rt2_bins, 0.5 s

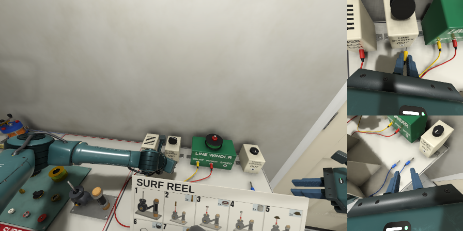R 396 -348 158, 34 55 -76, 85 -53 0, 28. L 492 90 70, 58 -20 -79, -33 -94 -1, 10. Base. Camera 117 13 591, 82 12 -56, 15 -99 0

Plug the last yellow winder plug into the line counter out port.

0 128 128 128 128 128 128 189 127 124 108 124 116 188 255 128 128 128
